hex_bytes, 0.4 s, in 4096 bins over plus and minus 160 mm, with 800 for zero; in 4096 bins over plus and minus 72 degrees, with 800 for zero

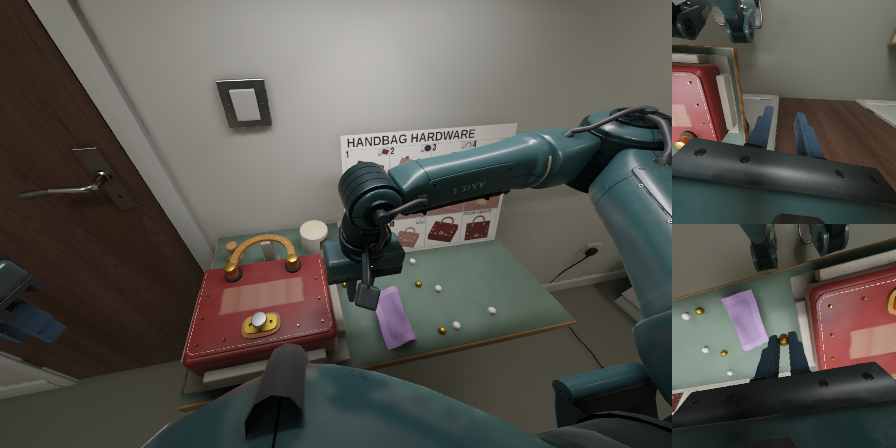R 39 368 219, 1 100 0, -98 1 -18, 14. L -393 311 129, -1 100 0, -100 -1 -1, 30. Base. Head -10 43. Camera 484, 0 68 73, 100 0 0

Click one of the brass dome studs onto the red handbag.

933B06709800800800FFA800800800800800800B9F800800800800800
